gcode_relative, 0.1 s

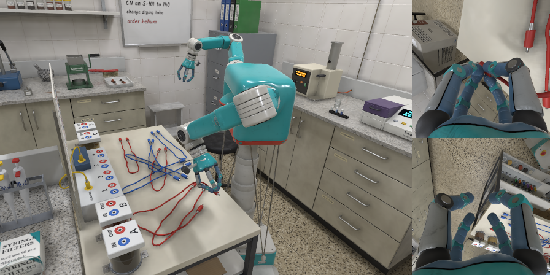R 330 -443 245, 29 0 -96, 1 100 0, 34, tips 0 -24 124, 24 0 123, 0 24 123, -24 0 123. L 241 470 91, -41 45 -80, 91 13 -39, 4, tips 0 13 119, 5 0 120, 0 -4 121, -15 0 121. Base. Camera 366 1202 649, -10 -89 -44, -99 10 4

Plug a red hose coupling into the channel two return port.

T1 G91 G1 X0.0 Y0.0 Z0.0 A0.0 B0.0 C0.0 S33.9
T2 G91 G1 X8.2 Y-4.3 Z10.5 A0.6 B-5.0 C2.3 S0.0
